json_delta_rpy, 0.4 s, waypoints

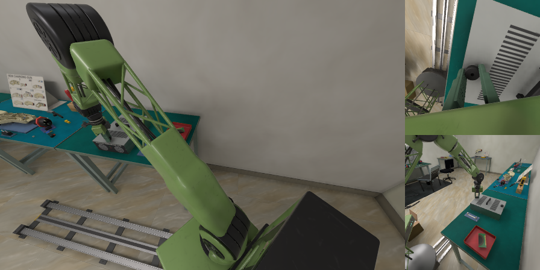R 852 212 93, 0 0 -100, 94 -34 0, 26. Camera 5 142 693, 57 -47 -67, -63 -78 0

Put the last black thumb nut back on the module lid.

{"arm": {"rotation": {"roll": 0.2, "pitch": -0.1, "yaw": -30.6}, "grip": 0.40}}
